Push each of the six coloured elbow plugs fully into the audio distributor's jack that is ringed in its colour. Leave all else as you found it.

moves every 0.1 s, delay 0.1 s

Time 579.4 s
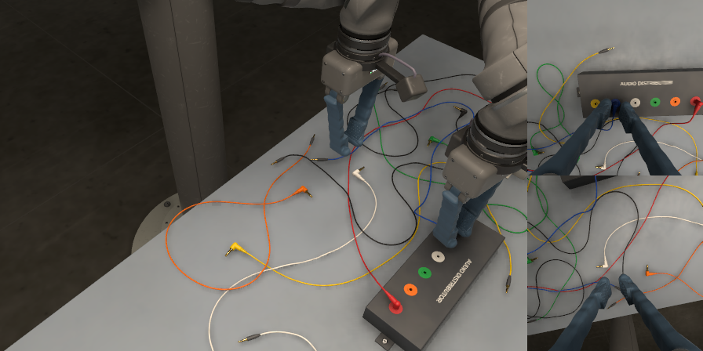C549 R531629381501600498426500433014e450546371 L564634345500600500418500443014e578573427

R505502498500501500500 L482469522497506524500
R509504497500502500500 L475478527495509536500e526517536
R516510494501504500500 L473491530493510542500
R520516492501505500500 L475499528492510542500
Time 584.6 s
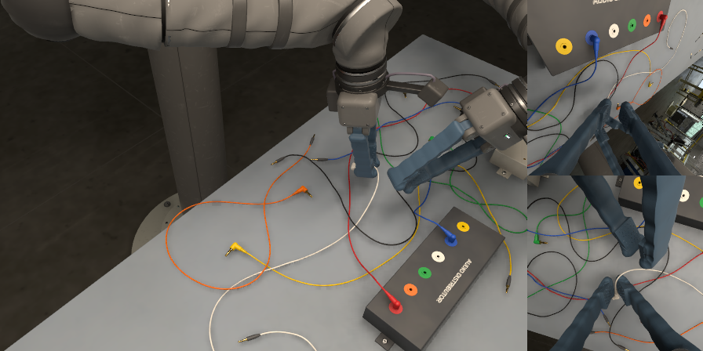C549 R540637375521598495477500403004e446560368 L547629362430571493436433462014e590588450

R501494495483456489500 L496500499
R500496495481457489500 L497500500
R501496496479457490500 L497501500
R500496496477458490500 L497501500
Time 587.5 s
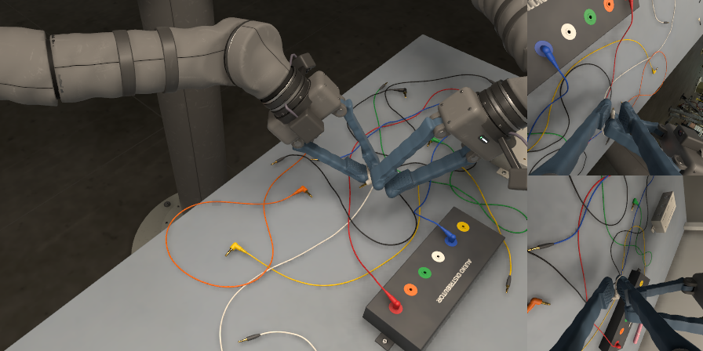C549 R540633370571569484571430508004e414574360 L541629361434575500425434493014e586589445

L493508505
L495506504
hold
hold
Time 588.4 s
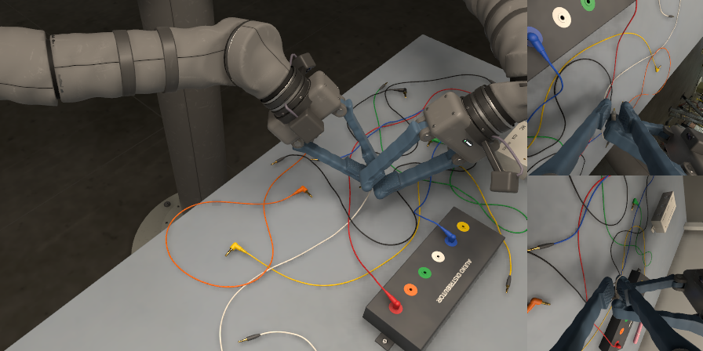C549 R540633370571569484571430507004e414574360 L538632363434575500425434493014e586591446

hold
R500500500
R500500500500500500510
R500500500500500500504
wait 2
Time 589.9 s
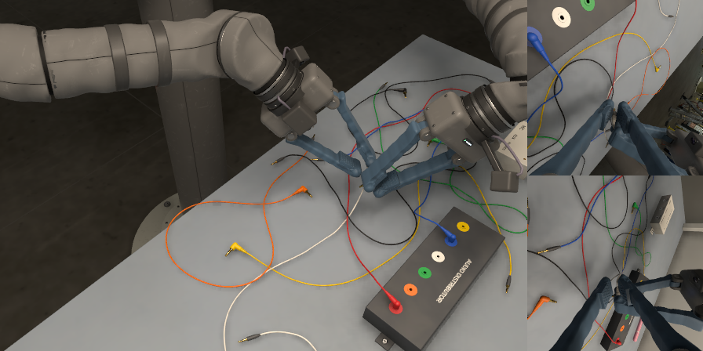C549 R537631372571569484571430508010e412573359 L538632363434575500425434493006e586591446

R462504504
R461507502
R465509500
R471508499
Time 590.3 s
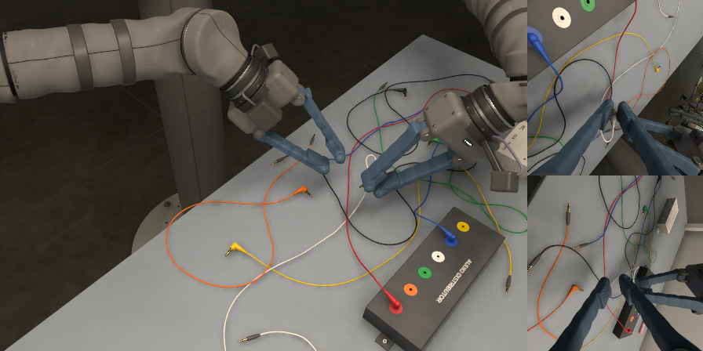C549 R526631374571569484571430508014e400574359 L538632363434575500425434493006e586591446

R481506499
R488504499
hold
R498501499
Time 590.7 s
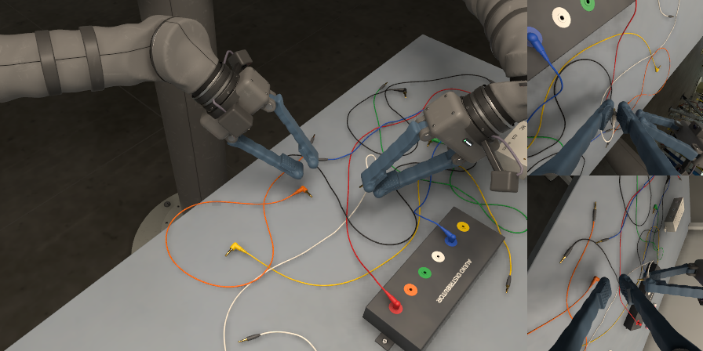C549 R516634374571569484570429508014e392575360 L538632363434575500425434493006e586591446

hold
hold
R501496497502498500500 L502496497501499497500
R503490494503495499500 L505492494502497493500
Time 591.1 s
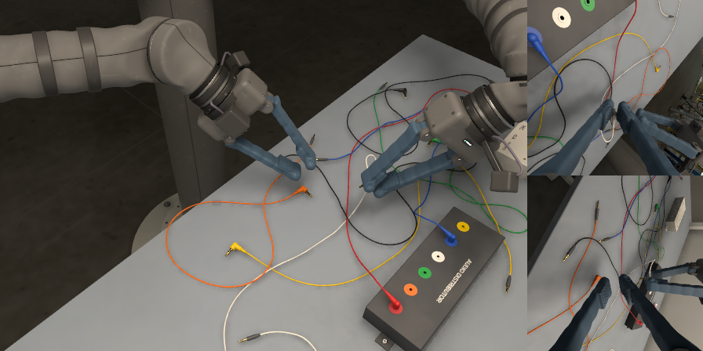C549 R516634373571569484571430508014e391575360 L538632363434575500425434493006e586591446

R511483488505490498500 L510489487504494485500
R520478485506487496500 L515489482506491479500
R527474482507485495500 L518490477506489476500
R529475481507486494500e520468495 L519492476505488475500
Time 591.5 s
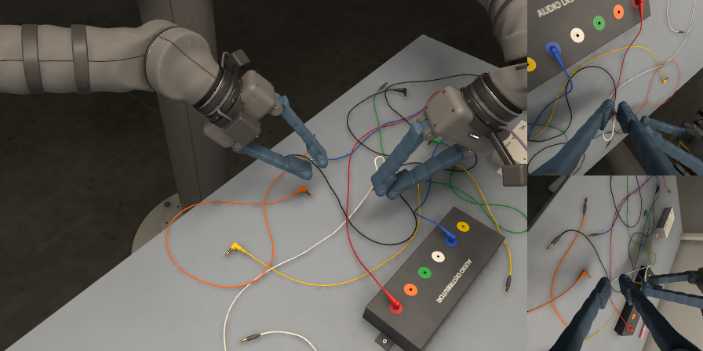C549 R521628369574568498567427512014e392567358 L542629358450587500415451483006e586585442

R531475479506486494500e519494498 L520494475504488474500
R534477479507485492500 L522495471503487472500
R534481480507485491500 L526497467502486471500
R531488484507487491500 L527501465501487475500
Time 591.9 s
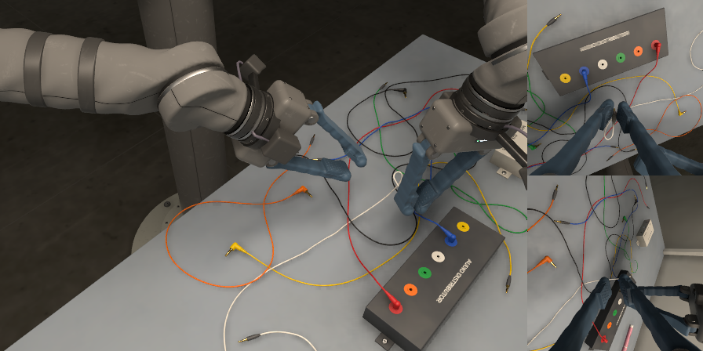C549 R532620362577561517559421517014e399563357 L550627348481598500408482467006e582575431

R524496488505490492500 L525507467500490481500
R515503493503494495500 L520513474
R507506497501497497500 L514517482499498495500
L507515491
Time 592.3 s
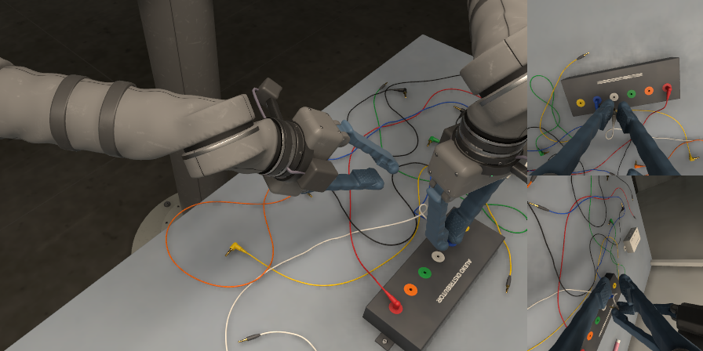C549 R540618357579554530550416518014e408576360 L558629338502600500410501456006e571569420

R500502500 L502511496
L500508499
L500506499
L500506500
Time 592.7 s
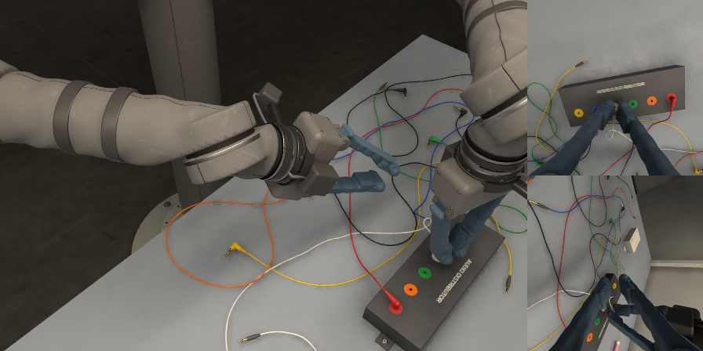C549 R541619357579553530549415519014e409578360 L559633336503600499410502456006e569571419

L500505500
L500505500
L500504500
hold
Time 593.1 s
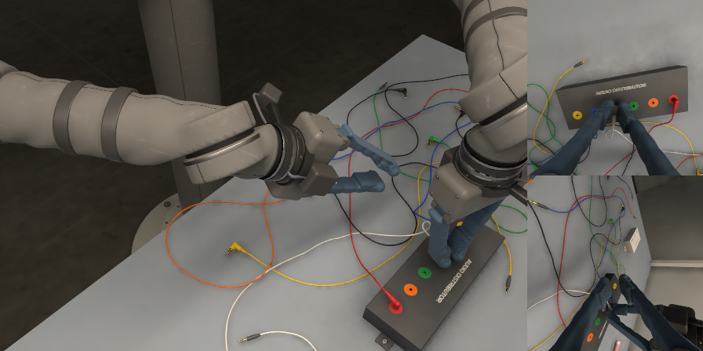C549 R541619357579553530550415519014e409578360 L560635336502600499410502456006e569572419

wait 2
L500504500
L500507500
L499509500
L499510500
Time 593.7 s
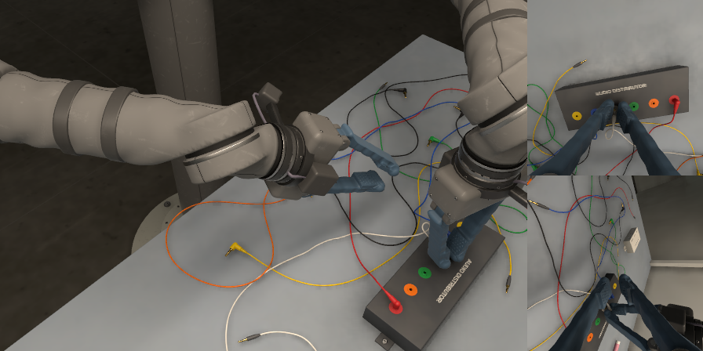C549 R541619357579553530550415519014e409578360 L560636336502600499410502456006e569573419

L499510501
L499511501
L499512501
L499512501
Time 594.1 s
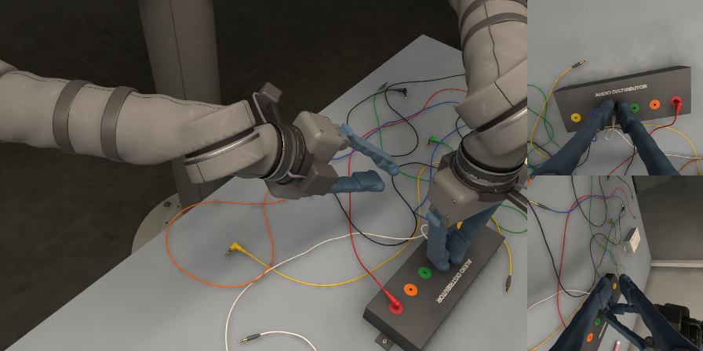C549 R541619358579553530550415519014e409578360 L560637336503600499410502456006e568574419

L499510501
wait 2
L500505501
L500501500500500500510
L500500500500500500508
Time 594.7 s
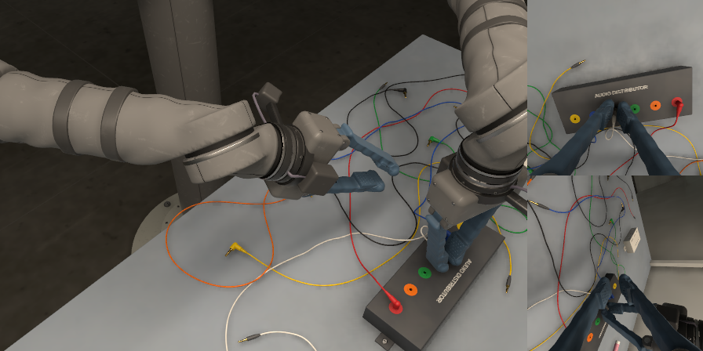C549 R540619357579553530550415519014e409578360 L560638336502600499410502456006e568574419

hold
hold
R500500500501501500500 L500499500
R501501500505503502500 L501493501
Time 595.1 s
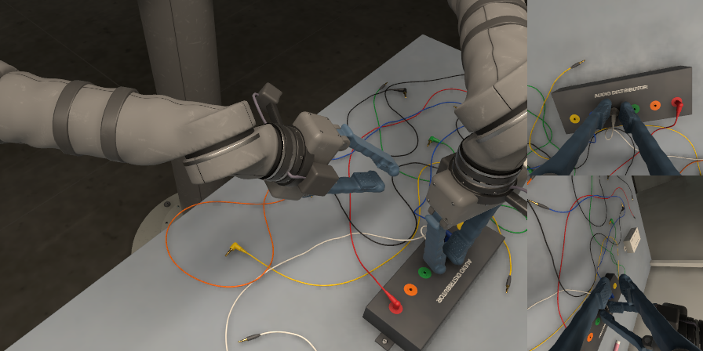C549 R541619357579553530550415518014e409578360 L559638336502600499410502456014e568574419

R501502500511506505500 L501485504
R501502500521512509500e505490498 L504477514500499500500
R501502500529517512500e506487497 L507472526500498500500
R501503500537521516500 L512475540500494500500
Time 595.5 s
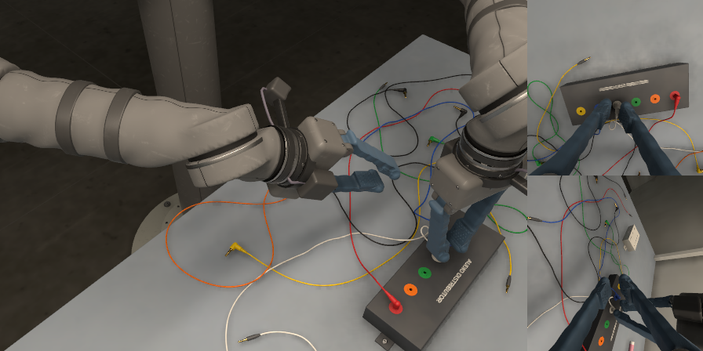C549 R541620357579553532557418498014e410577360 L560632339503600499410502456014e571572421

R501505500541524518500e509495500 L515481550501490501500
R501505500543525520500e509502501 L517490557501486501500
R501506501544526521500e509509503 L517496560501484501500e539498551
R502505500544526521500e509512504 L516503560501483501500
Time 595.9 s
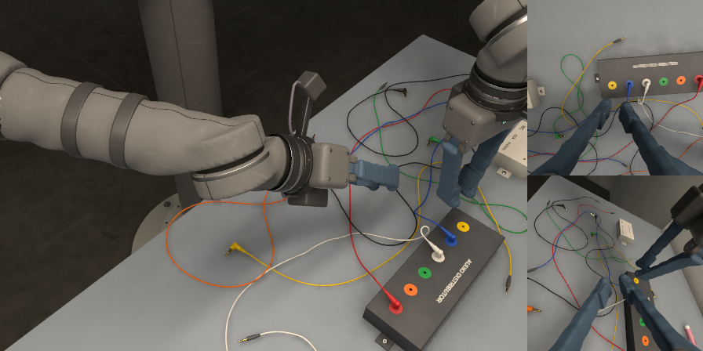C549 R541621357577554535564442450014e412574360 L565626354503600498416502447014e586569435

R502505500544526522500e509513504 L516507560501483502500
R502505500543526523500e510512505 L517511559501482502500
R501506500543526523500e510511504 L517513558501482502500
R501506500542526524500e510511505 L515517555501484501500
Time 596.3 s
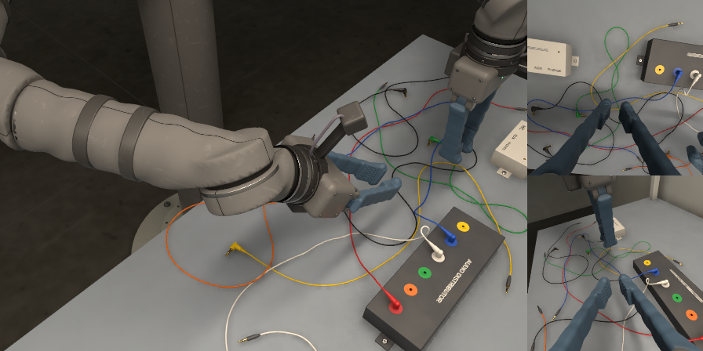C549 R542623358574554541545506411014e416578361 L572628378502600498431500428014e598569455

R501506500542526524500e511512505 L514518549501486501500
R502506500542526525500e512509505 L511520540501489501500
R502507500541526525500e512509505 L508519530501493501500
R502507500539525525500e512509506 L505516518
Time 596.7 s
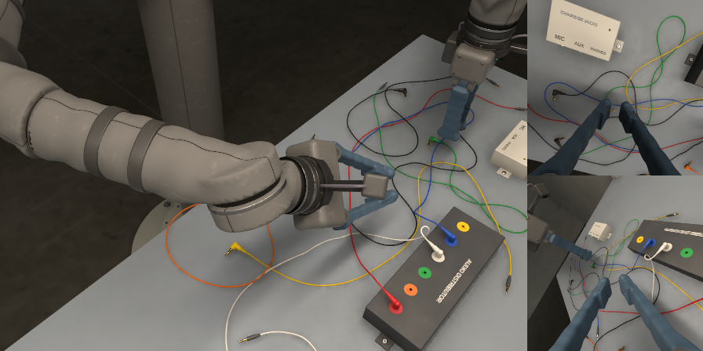C549 R542626357572553545505561421014e420582363 L576635395502600498444500417014e604569473

R501506500536523524500e511508505 L503511509
R501506500530519520500e510507505 L501506503
R501506500524515516500e509506505
R501506500516510511500e507507504 L500501500500499500500
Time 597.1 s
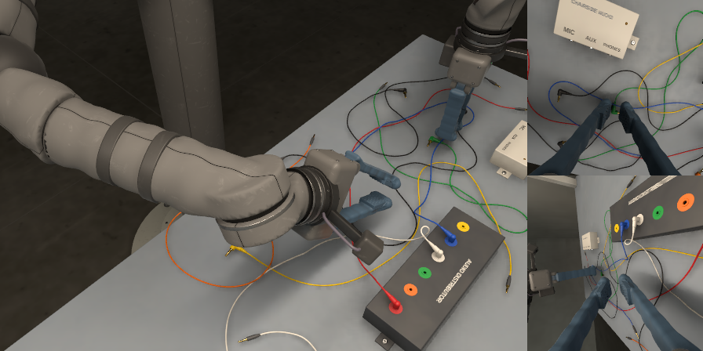C549 R543628357570553548470583453014e424585365 L577639398501600499445500416014e605570478

R501505500509506506500e505506504
Re502505502
R500501500501501501500
hold
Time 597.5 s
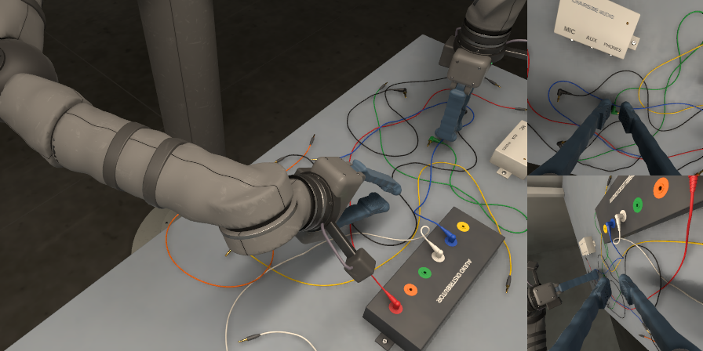C549 R543629357569553550457585469014e426587366 L577639398501600499446500416014e605571478

hold
hold
L495501501503500504519
L490502502506500509500
L484506504508500512500
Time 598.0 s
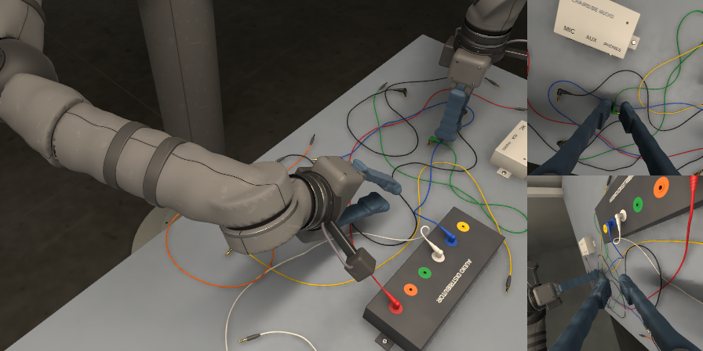C549 R543629358569553550457585469014e426588366 L577639398500600500446500416014e605571477

L481509504508501512500
L485510504505500508500
L491509502502500504500
L497509501
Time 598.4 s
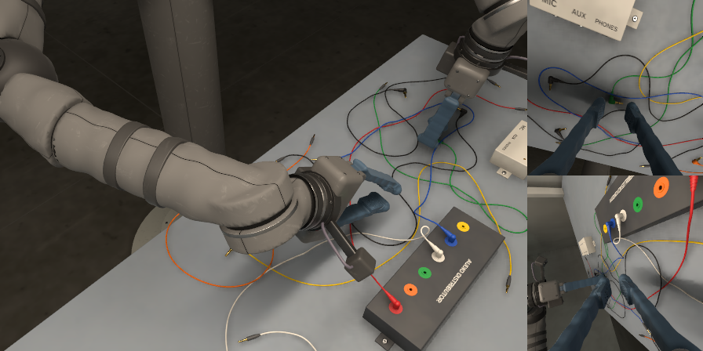C549 R543629358569553550457585469014e426587366 L571641400487599508446500416033e604572474

L500509499
L505507497
L509504495
L512501492
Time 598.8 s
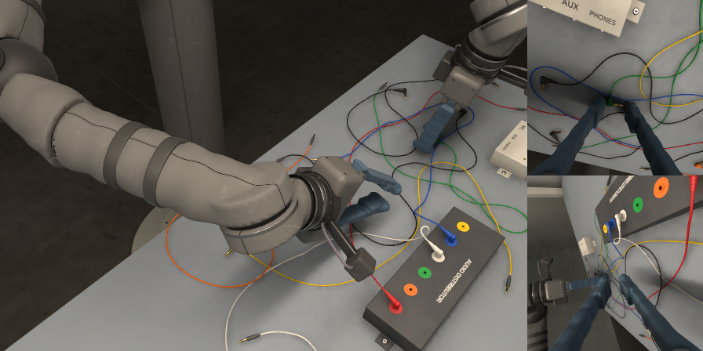C549 R543629357569553550457585469014e426587366 L570645400485598509446500416033e603574473

L513500491
L515500491
L515500493
L512500494500500500500
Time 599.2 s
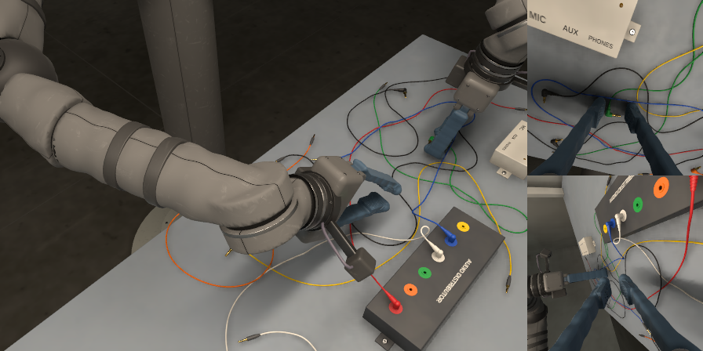C549 R543629357569553550457585469014e426587366 L575645397485598509446500416033e603574472

L509499495
L504496498
L501492500500500499490
L499489502498500497490
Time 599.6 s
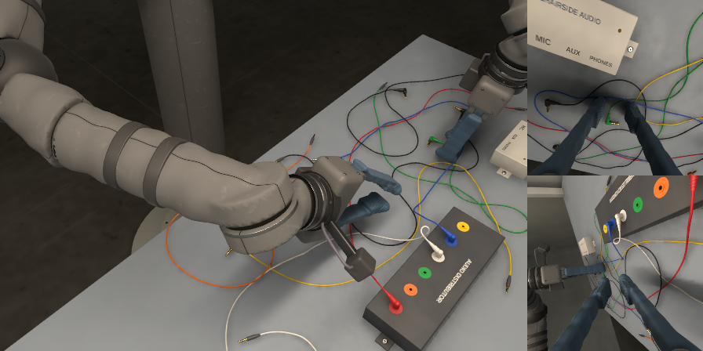C549 R543629357569553550457585469014e426587366 L579645395485598510446500416033e603574471

L498488504497500495481
L497489507494500491500
L496491508493500489500
L496494507493500490500
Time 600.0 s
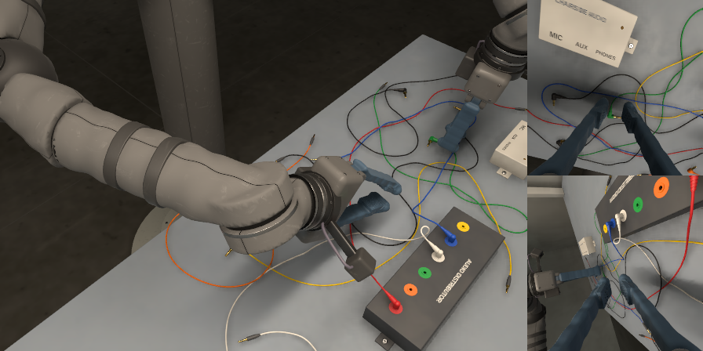C549 R543629357569553550457585469014e426588366 L578640396491599506446500416023e604571474

L497496505495500493500
hold
hold
hold
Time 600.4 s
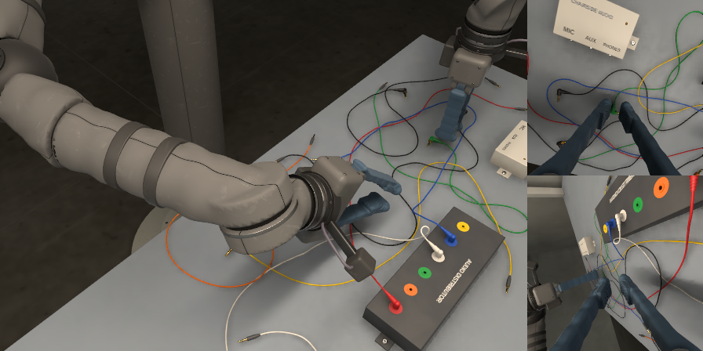C549 R543629358569553550457585469014e426588366 L577639398501600499446500416014e605570478

hold
L497506502
L495511503
L495513503
L497510502
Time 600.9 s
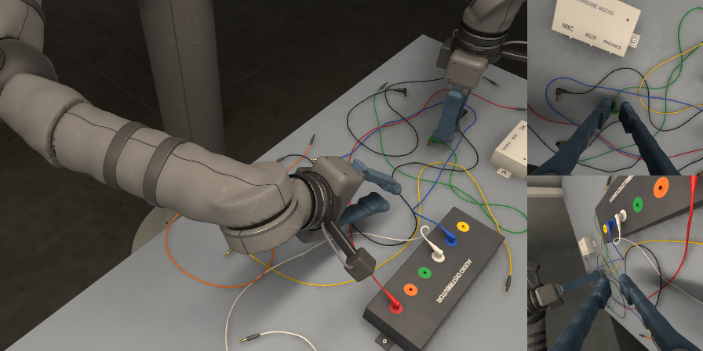C549 R543629357569553550457585469014e426588366 L576640399501600499446500416014e605571478

L499508501
L499508501
L500507500
L499506500
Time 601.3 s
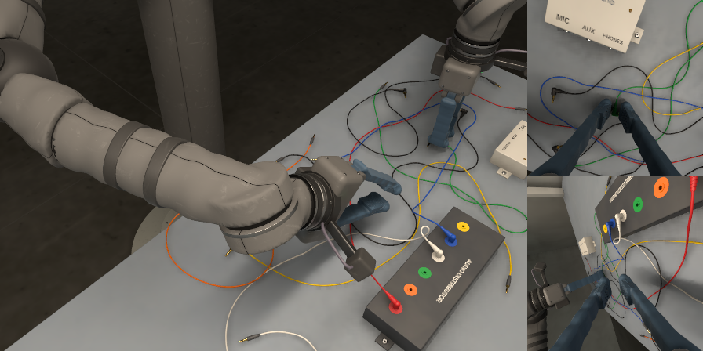C549 R543629357569553550457585469014e426588366 L575644399501600499446500416014e604572478

hold
L498503502
L497503502
L497502502
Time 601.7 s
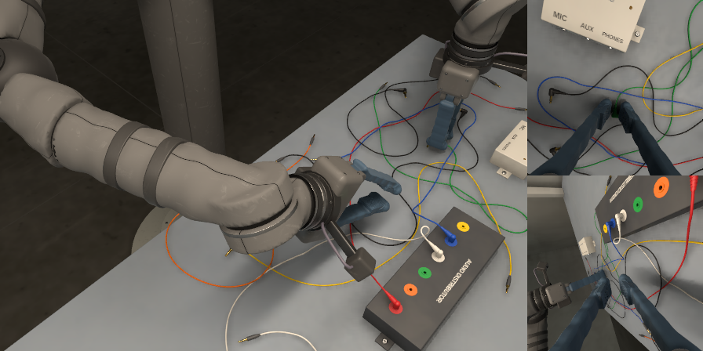C549 R543629358569553550457585469014e426588366 L575645399501600499446499416014e604573478

L498499502
L500496501
L504497498
L507499495500500500495
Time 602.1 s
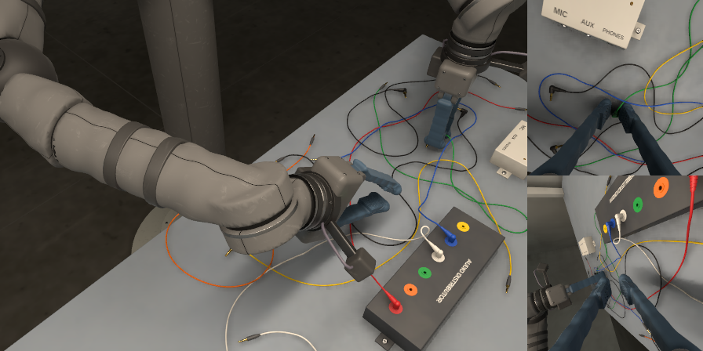C549 R543629357569553550457585469014e426588366 L575644400501600499446500416014e604573478

L506503495
L503505498
L501505500
L500504500
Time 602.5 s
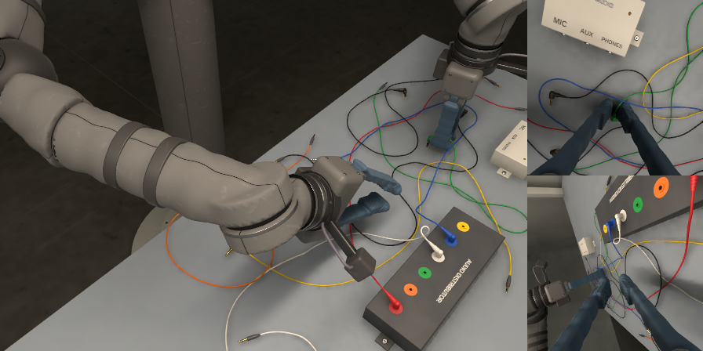C549 R543629357569553550457585469014e426588366 L576645399501600499446500416008e604573478

hold
L500502500
hold
L500501500500500500492
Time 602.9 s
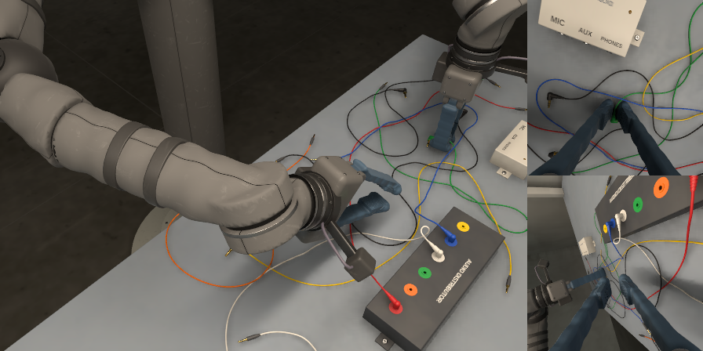C549 R543629357569553550457585469014e426588366 L577646399501600499446500416008e604573478

hold
hold
hold
hold
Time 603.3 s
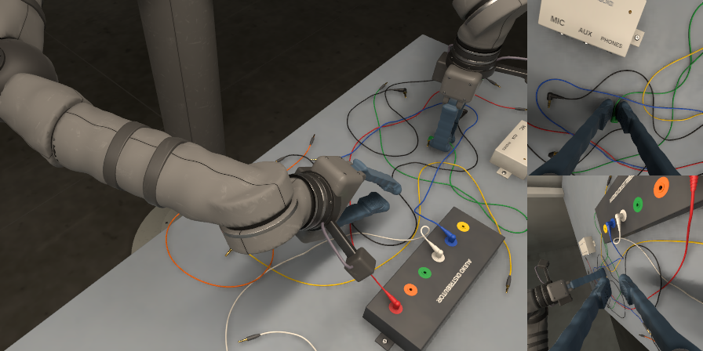C549 R543629358569553550457585469014e426588366 L577646399501600499446500416008e604573478

hold
hold
hold
L498494498500499500500
L494487495499497502500
